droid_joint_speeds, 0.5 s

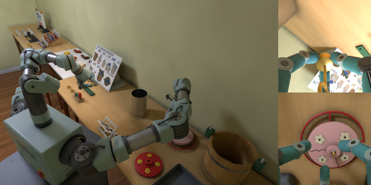R joints 106 40 -103 68 -114 113 -141, 593 -331 133, -1 1 -100, 65 -76 -1, 50, tips 0 -33 147, 29 17 147, -28 17 147. L joints 125 49 -92 132 121 -105 91, 454 192 259, 58 -3 -82, -73 44 -53, 23, tips 0 19 146, 16 -10 146, -17 -10 146. Torso joints 252. Base. Camera -204 -610 869, 69 47 -56, 58 -82 2

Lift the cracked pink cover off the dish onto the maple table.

[-0.06, 0.05, -0.01, -0.10, -0.01, -0.05, 0.09, 0.65, 0.000, 0.000, 0.000, 0.000, 0.000, 0.000, 0.000, 0.000, 0.000, 0.00, 0.00, 0.00, 0.00, 0.00, 0.00, 0.00, 0.94, 0.000, 0.000, 0.000, 0.000, 0.000, 0.000, 0.000, 0.000, 0.000, 0.000, 0.000, 0.000, 0.000]
